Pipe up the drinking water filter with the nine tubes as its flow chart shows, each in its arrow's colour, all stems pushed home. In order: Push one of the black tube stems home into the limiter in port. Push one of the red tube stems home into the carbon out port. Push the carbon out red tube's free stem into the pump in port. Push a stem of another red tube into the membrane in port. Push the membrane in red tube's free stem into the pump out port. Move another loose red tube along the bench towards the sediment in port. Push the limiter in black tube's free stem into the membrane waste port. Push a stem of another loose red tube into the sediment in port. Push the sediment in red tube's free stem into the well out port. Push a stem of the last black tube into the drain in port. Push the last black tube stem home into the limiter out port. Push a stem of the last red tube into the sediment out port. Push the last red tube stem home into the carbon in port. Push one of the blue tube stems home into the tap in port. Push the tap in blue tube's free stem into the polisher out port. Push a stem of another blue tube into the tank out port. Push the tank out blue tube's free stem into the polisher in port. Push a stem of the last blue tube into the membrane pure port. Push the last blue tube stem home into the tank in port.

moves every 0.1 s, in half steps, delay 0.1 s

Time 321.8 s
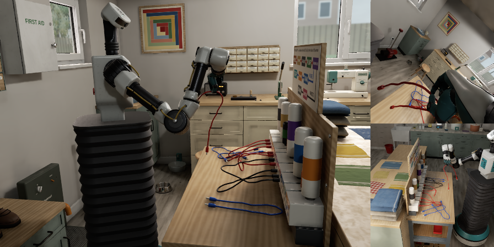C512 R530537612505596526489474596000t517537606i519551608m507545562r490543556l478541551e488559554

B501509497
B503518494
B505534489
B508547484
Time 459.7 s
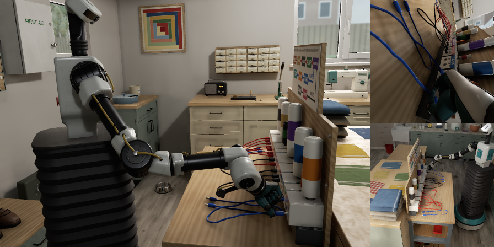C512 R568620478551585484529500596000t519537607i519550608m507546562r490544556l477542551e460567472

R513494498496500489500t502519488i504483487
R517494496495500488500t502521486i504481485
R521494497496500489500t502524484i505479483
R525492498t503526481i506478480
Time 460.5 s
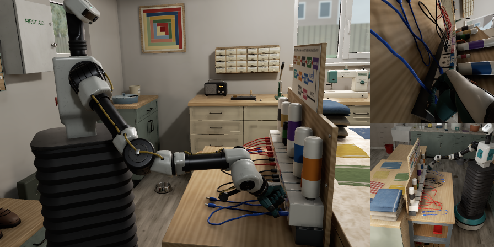C512 R571620478556581483529500596000t519538605i520550606m507546562r490544556l477542551e462566475

R524488497
R513490498
R499494502
R496494502
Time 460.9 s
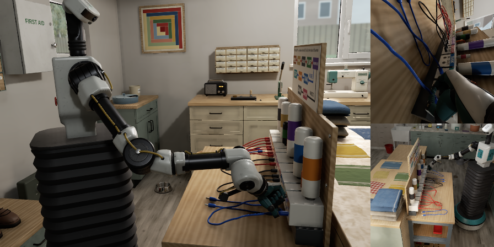C512 R571620478557581483529500596000t519538605i520550606m507546562r490544556l477542551e462566475

hold
hold
hold
Rt502524483i505479482m500499501r500499501l501499501
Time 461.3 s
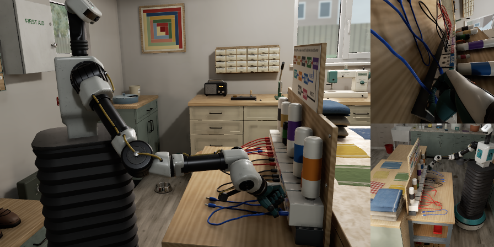C512 R571620478557580482529500596000t519538606i520550607m507546562r490544556l477542551e460567473

Rt501512492i502492492m500499504r500500503l500500502
R497494503t499497499i499510499m500499506r500496506l501497505
R496492502t499490501i498516501m500499506r500498505l501498504
R495484503t499488501i498516501
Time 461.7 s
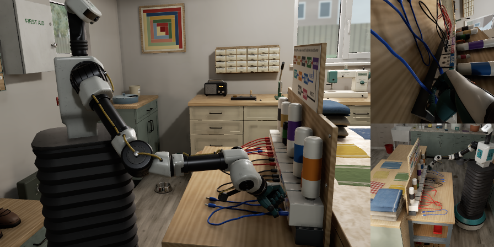C512 R571620477557580482529500596000t518537605i519553606m507544566r490542559l478541553e460567473

R493474505t499490501i499509501m499500506r500500502l500500502
R493464505t499497500i499502500r500500502
R492460503t500501500i500499500m500500504r500500502l500500502
R483462504500502503500r500500502l501500502
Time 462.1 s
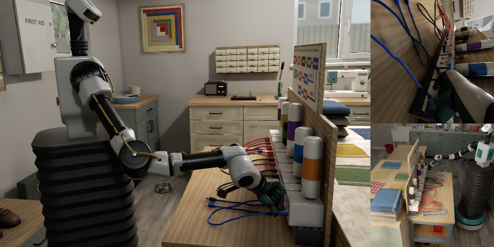C512 R570616478557580482529500596016t517525607i517568607m506544573r490541563l478539557e459567471

R471466507503504508500r500500502
R448474511507506519500l501500501
R426480519511510530500l500500501
R411486521514514539500
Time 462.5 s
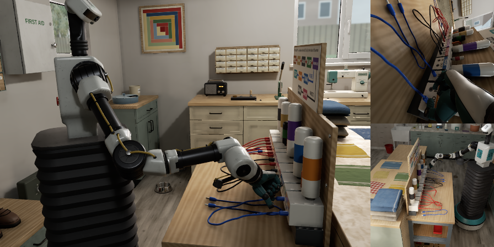C512 R565611479552583483531500595013t518527607i518567607m507544574r490541565l479539559e455565466

R405492522518516544500
R411498518517514541500
R422500518519512537500
R436502516515510531500
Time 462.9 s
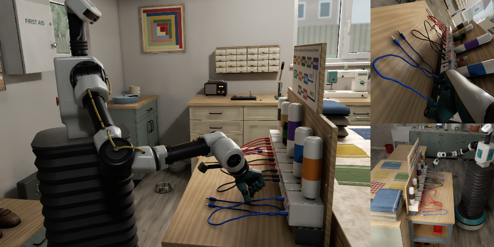C512 R547610483528595488540500592013t518527606i518567607m507544574r490541566l478539560e447560456

R450500513513508524500
R469500508
R486498504502502507500
hold
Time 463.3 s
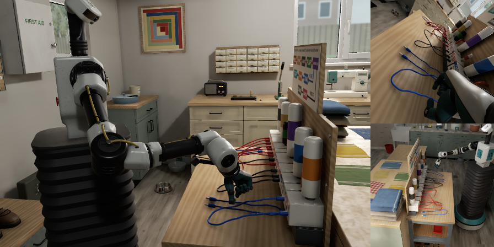C512 R536611485511599495545499589013t518527606i518567607m507544574r490541566l478539560e444555451

hold
R499498502500500500500
hold
hold
B501500505
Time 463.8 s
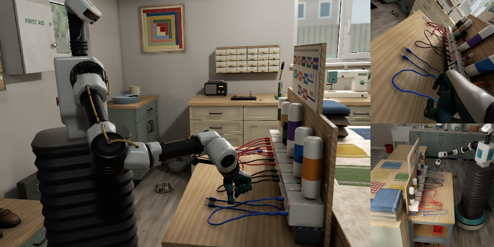C512 R536611485510599495545500589013t518527606i518567607m507544574r490541566l478539560e444555451

B505499518
B511497536
B516496553
B519495563
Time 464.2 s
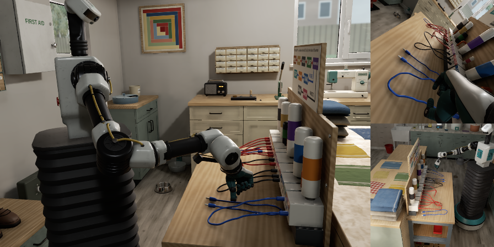C512 R540611492511599496541499591013t518527606i518567607m507544574r490541566l478539560e451555453

B520496564
B517496556
B513497544
B507498526
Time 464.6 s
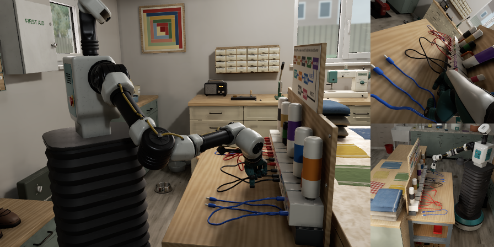C512 R559612519511599497524500597013t518527606i518567607m507544574r490541566l478539560e476556465

hold
R494494498
hold
hold
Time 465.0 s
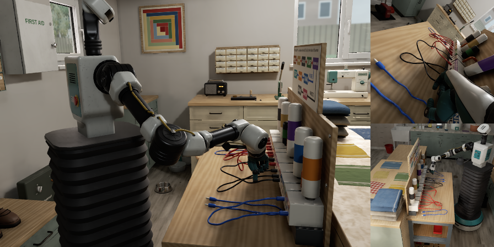C512 R562611526511599498520500598013t518527606i518567607m507544574r490541566l478539560e482555468

hold
hold
hold
hold
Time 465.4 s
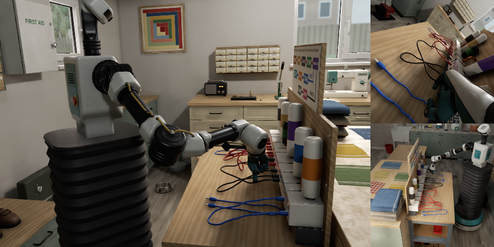C512 R562611526511599498520500598013t518527606i518567607m507544574r490541566l478539560e482556469

hold
R479508500502504510500
R457522501504506520500
R433536498510510532500
